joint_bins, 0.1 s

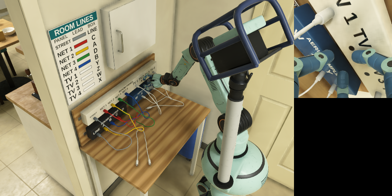R joints 20 33 114 147 36 -101, 628 -157 203, 87 0 -50, 25 -87 43, 30, tips 0 -23 147, 19 12 147, -20 11 146. Torso joints 300. Base. Camera -186 913 1200, 46 -61 -64, -80 -60 -1

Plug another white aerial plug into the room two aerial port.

128 127 129 128 128 128 53 128 128 128 128 128 128 128 128 128 128 128 128 128
